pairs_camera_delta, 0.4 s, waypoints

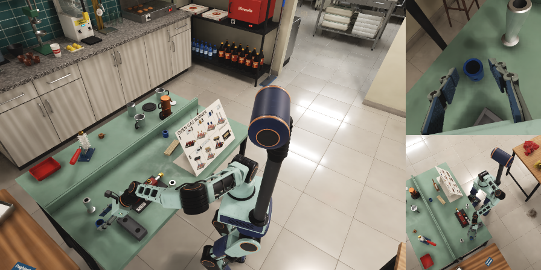R -481 411 1255, -70 60 38, -17 -66 73, 63. Base. Camera 1199, 1 -75 -66

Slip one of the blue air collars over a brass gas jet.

position x=-11 y=+19 z=+14 rotation rx=-0.6 ry=+0.3 rz=-0.2 | base forward=+0 left=+0 turn_left=+0.0
